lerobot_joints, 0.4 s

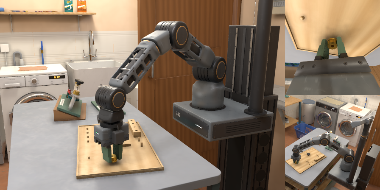R joints -25 54 73 0 53 100, 574 238 31, 0 0 -100, -96 -26 0, 26. Torso joints 537. Base. Camera 804 1060 439, -36 -90 -24, -93 38 0
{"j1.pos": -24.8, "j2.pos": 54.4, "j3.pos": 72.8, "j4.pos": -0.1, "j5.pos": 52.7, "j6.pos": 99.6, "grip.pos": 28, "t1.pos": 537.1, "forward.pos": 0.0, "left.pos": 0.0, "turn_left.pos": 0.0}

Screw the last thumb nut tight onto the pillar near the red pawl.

{"j1.pos": -18.4, "j2.pos": 43.8, "j3.pos": 85.7, "j4.pos": -0.3, "j5.pos": 50.6, "j6.pos": 86.3, "grip.pos": 1, "t1.pos": 537.1, "forward.pos": 0.0, "left.pos": 0.0, "turn_left.pos": 0.0}
